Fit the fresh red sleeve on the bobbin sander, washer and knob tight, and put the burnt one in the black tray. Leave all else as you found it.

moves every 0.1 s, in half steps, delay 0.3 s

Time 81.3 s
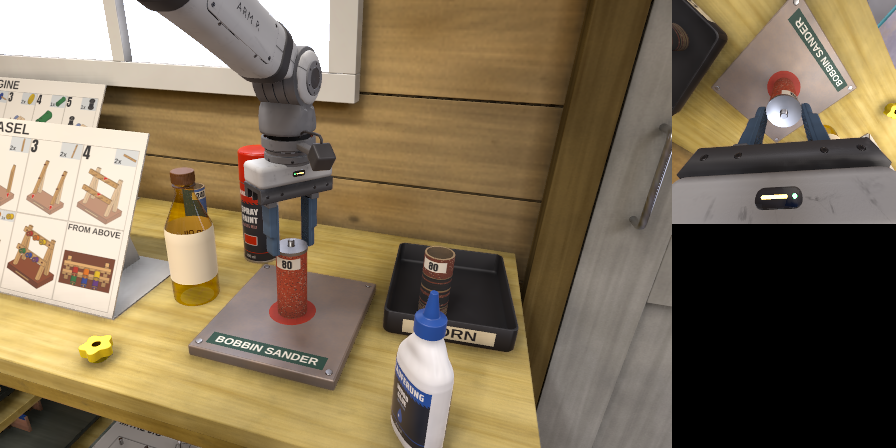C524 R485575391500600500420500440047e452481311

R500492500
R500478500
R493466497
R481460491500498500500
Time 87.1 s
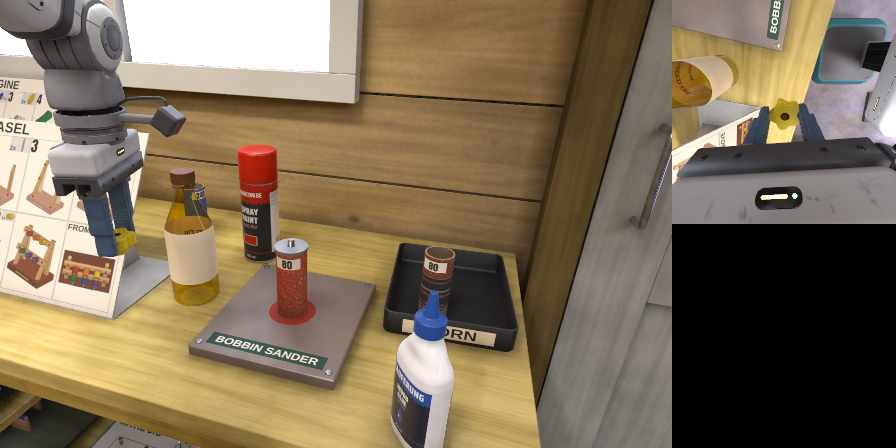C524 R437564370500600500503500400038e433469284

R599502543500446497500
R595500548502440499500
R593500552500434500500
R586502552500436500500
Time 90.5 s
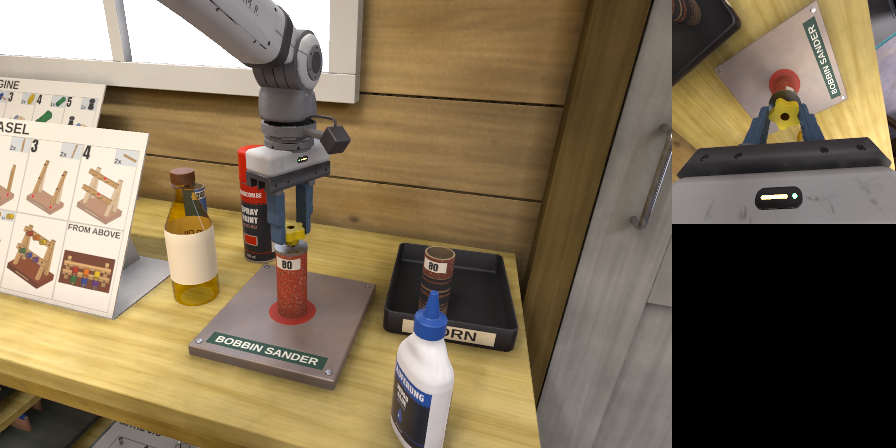C524 R486571391500600500428500431038e452480310

R499502498500606500500
R499502498500606500500
R499502498499606498500
R499502498499608498500
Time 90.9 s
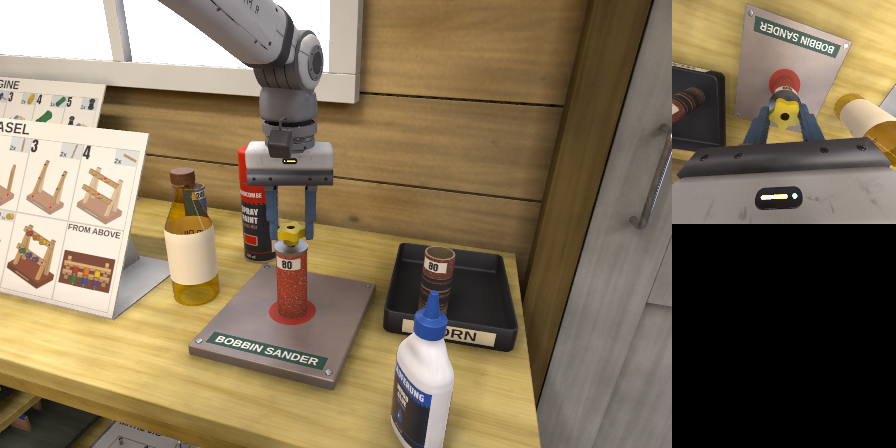C524 R486571391500600500400500502038e452480310

R499502498499608498500
R499502498499606498500
R499502498499606498500
R499502498499606498500
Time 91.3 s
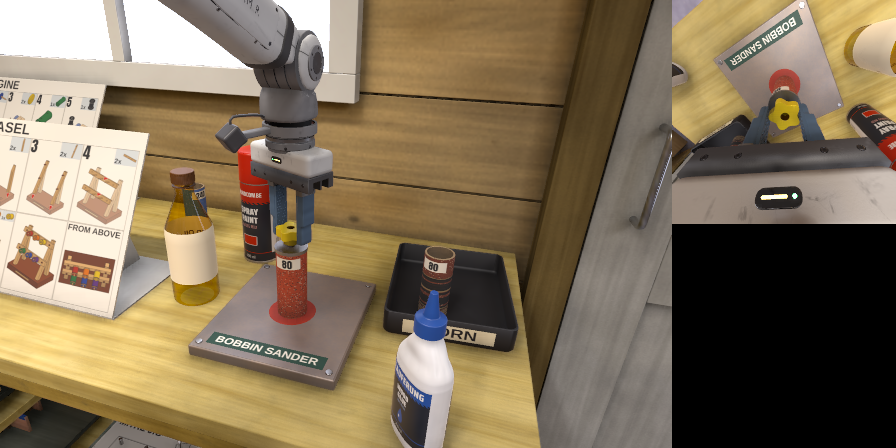C524 R486571391500600500431500573038e452480310

R497502500499606498500
R497502500499606498500
R497502500499606498500
R498502501499606498500
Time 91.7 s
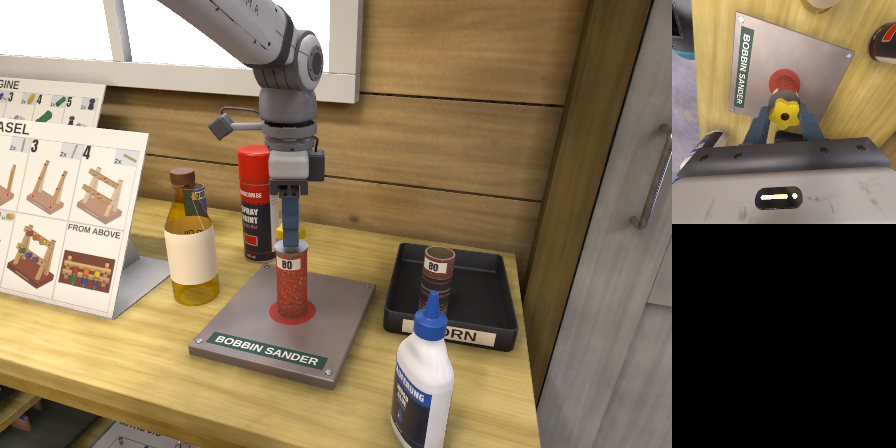C524 R486571390500600500503500600038e452480310

R498502501500608500500
R498502501499608498500
R498502501499606498500
R498502501500606500500
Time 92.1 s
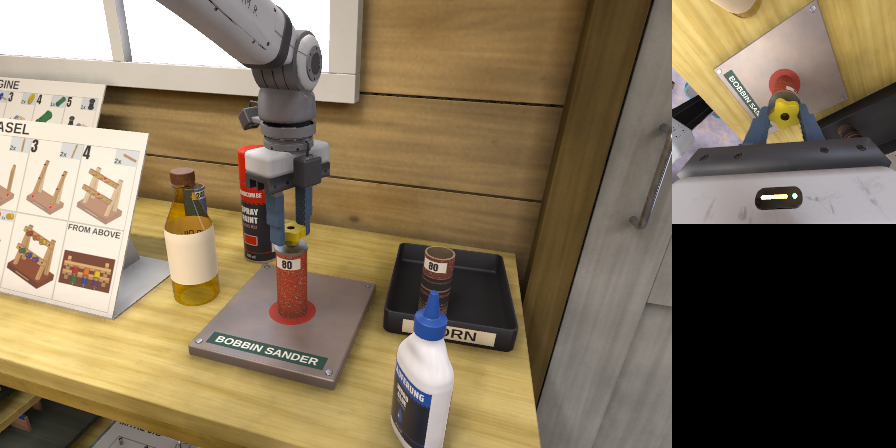C524 R485571390500600500572500569038e452480310

R498502501500600500500
R500502500499564498500
hold
R500502500
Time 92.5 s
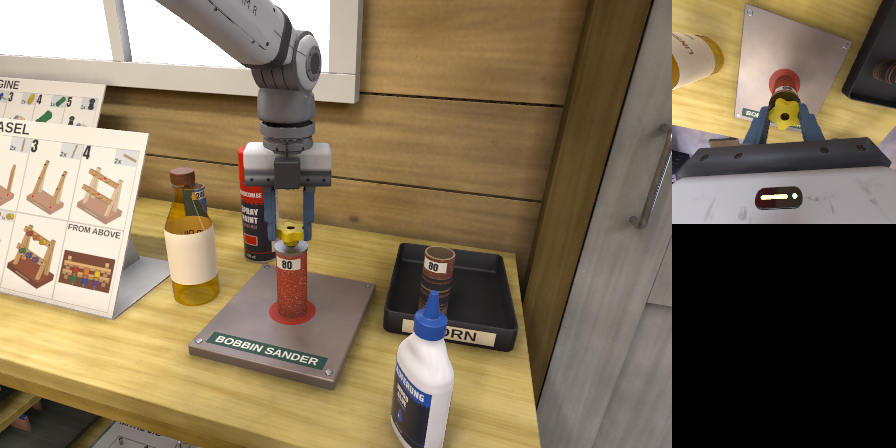C524 R485571391500600500600500498038e452480310

hold
R500502500500500500513
hold
hold
R500500500
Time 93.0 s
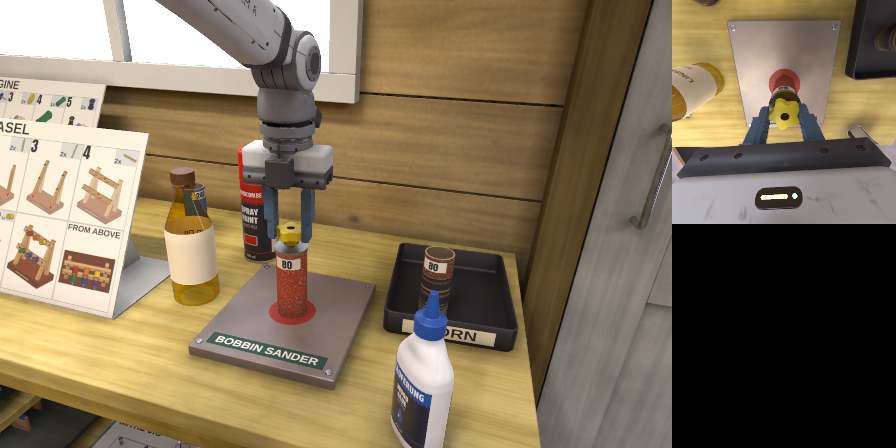C524 R485571391500600500598500479038e452480310

R500500500500492500500
R500500500500454500500
R500498500500414500500
R500498500500394500500
